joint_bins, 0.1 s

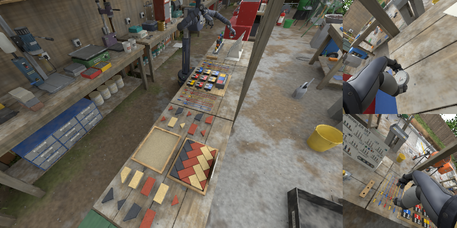R joints 108 101 -68 115 95 -91 15, 368 -478 421, 1 0 -100, 100 -1 1, 34, tips 15 22 124, 23 71 126, 6 71 126, -10 41 66, -21 39 59. L joints 54 68 -74 100 44 -50 53, 556 374 72, 0 0 -100, -99 -11 0, 39, tips 15 -19 124, 24 -73 125, 6 -72 125, -10 -40 58, -21 -40 53. Torso joints 728. Base. Camera 875 -2417 959, -35 60 -72, 89 45 -5

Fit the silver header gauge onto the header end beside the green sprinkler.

128 128 128 128 128 128 128 91 128 128 128 128 128 128 128 128 128 128 128 128 128 128 128 127 127 130 143 120 113 143 63 128 127 128 128 129 128 128 128 128 128 128 128 128 128 128 128 128 128 128
